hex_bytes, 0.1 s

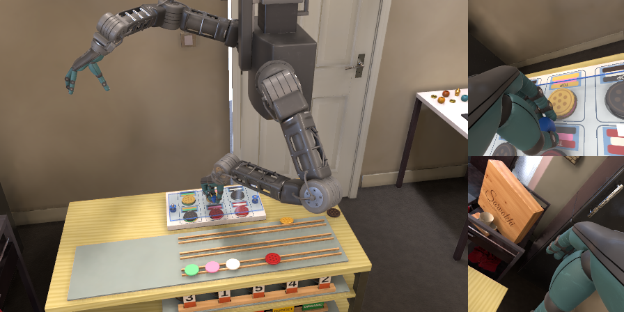R -491 607 1372, 0 100 0, -99 0 -16, 96, tips 15 -12 123, 21 106 124, 4 106 125, -13 107 122. L -80 1036 1323, 2 100 -3, 65 -4 -75, 14, tips 15 -30 124, 24 -58 125, 5 -60 125, -11 -43 56. Base. Camera 1095, 0 54 84, 100 1 0

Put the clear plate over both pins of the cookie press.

8008008008008008000008008008008008008008008008008008008008007FD820800800800FF8800800800800800800800800800800800800800800800
